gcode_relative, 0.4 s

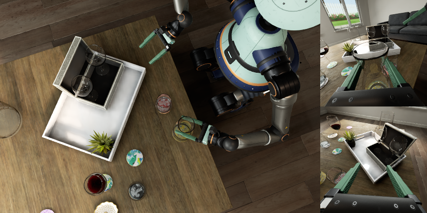R 494 -131 262, 80 15 -59, 17 -99 -1, 80. L 459 217 199, 70 -67 -25, -70 -71 -3, 61. Camera 629 380 1422, -9 -22 -97, -94 34 1

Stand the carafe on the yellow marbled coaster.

T2 G91 G1 X0.0 Y0.0 Z0.0 A0.0 B0.0 C0.0 S79.7
